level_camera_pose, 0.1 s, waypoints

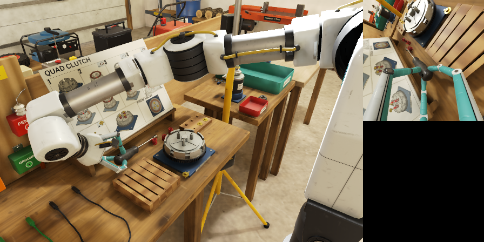R -192 543 630, 30 71 64, -36 70 -61, 22, tips 0 -14 197, 15 11 198, -16 11 199. Base. Camera 591, 0 54 84, 100 0 0
R452636407530571564464570439022t500500500i500500500m500500500 B500500500

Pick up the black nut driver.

R452635408530570564464571439030t500524491i458481479m540480479
